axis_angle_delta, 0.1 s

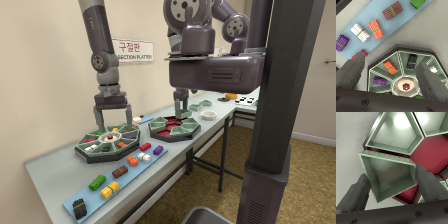R 315 -142 83, 1 0 -100, -12 99 0, 80. L 301 294 150, 0 0 -100, 72 70 0, 91. Base. Camera -167 553 372, 61 -72 -33, -77 -63 -4

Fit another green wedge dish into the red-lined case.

right position: 0.0 0.0 -0.4; gripper: 7.4
left position: 0.0 0.0 0.0; rotation: 1.00 -0.07 0.03 0.1
base: 0.0 0.0 0.0
